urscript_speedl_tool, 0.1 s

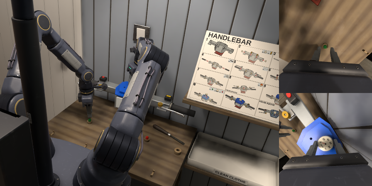R 34 642 1211, -13 98 17, 81 0 59, 54. L -185 787 1120, 10 99 1, 11 0 -99, 32. Base. Camera 850, 4 50 86, 100 -9 0

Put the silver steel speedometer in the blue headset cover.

speedl(in_tool([-0.009, 0.001, 0.067, 0.00, 0.00, 0.00]), a=5) # right
rq_move(151) # right
speedl(in_tool([-0.001, 0.003, -0.002, 0.00, 0.00, 0.00]), a=5) # left
rq_move(180) # left
set_base([0.000, 0.000, 0.00])
